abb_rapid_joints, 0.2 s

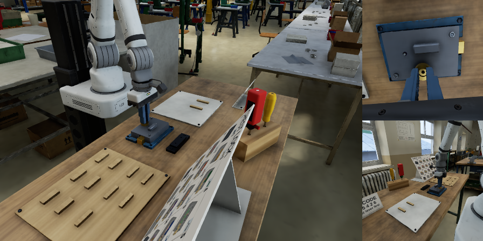R joints 25 16 136 1 28 -25, 382 -150 52, 1 1 -100, -1 -100 -1, 11. Torso joints 508. Base. Camera 843 -729 490, -40 75 -52, 87 48 2
MoveAbsJ [25.2,16.1,135.8,0.8,28.0,-25.1], vmax, fine, tool0;
g_MoveTo 11.2;
Set_torso [508.1];
Set_base [0.0,0.0,0.0];

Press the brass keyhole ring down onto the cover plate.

MoveAbsJ [25.2,16.5,135.8,0.8,27.5,-25.1], vmax, fine, tool0;
